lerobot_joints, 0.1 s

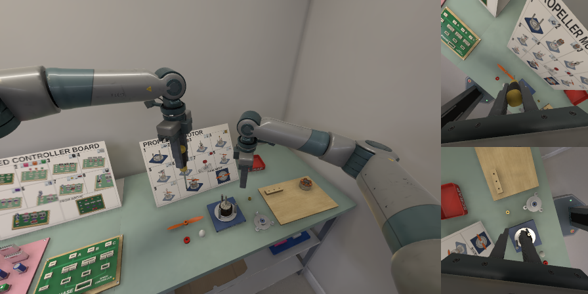R joints 77 39 -75 103 81 -99 -8, 609 -210 153, 0 0 -100, -94 35 0, 32. L joints 109 16 -101 88 -72 85 133, 620 16 287, 0 0 -100, 89 -46 0, 29. Torso joints 774. Base. Camera 143 -20 667, 80 -17 -57, -20 -98 0
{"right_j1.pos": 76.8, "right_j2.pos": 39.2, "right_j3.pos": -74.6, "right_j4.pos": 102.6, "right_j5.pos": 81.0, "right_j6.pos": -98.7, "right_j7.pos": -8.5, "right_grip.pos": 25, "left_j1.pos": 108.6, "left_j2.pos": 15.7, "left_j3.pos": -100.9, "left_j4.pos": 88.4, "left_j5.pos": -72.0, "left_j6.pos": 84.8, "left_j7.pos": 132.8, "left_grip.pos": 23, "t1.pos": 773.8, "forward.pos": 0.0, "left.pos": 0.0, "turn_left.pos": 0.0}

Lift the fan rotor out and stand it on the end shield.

{"right_j1.pos": 76.9, "right_j2.pos": 34.1, "right_j3.pos": -74.7, "right_j4.pos": 105.9, "right_j5.pos": 81.5, "right_j6.pos": -100.4, "right_j7.pos": -0.3, "right_grip.pos": 25, "left_j1.pos": 108.6, "left_j2.pos": 15.6, "left_j3.pos": -100.9, "left_j4.pos": 88.4, "left_j5.pos": -71.9, "left_j6.pos": 84.8, "left_j7.pos": 132.9, "left_grip.pos": 15, "t1.pos": 773.8, "forward.pos": 0.0, "left.pos": -0.1, "turn_left.pos": 0.0}
